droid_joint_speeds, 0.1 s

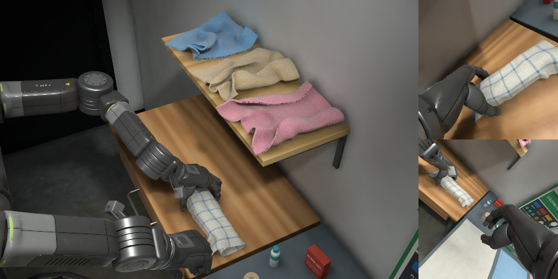R joints 18 146 -29 126 -23 19 152, 384 -395 968, 0 0 -100, 98 18 0, 20, tips 15 29 124, 24 64 125, 6 65 125, -10 40 66, -21 39 60. L joints 90 -2 -92 81 43 -84 86, 541 -121 796, 1 0 -100, -100 0 -1, 85, tips 15 3 125, 24 -96 126, 7 -97 125, -10 -40 66, -21 -39 60. Torso joints 190. Base. Camera 207 -861 1771, 32 66 -68, 89 -45 -1

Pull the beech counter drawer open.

[0.00, 0.00, 0.00, 0.00, 0.00, 0.00, 0.00, 0.79, 0.000, 0.000, 0.000, 0.000, 0.000, 0.000, 0.000, 0.000, 0.000, 0.000, 0.000, 0.000, 0.000, 0.000, 0.000, 0.06, 0.01, 0.06, 0.03, 0.05, -0.06, -0.04, 0.11, 0.000, 0.000, 0.000, 0.000, 0.000, 0.000, 0.000, 0.000, 0.000, 0.000, 0.000, 0.000, 0.000, 0.000, 0.000, 0.000, 0.000, 0.000, 0.00]
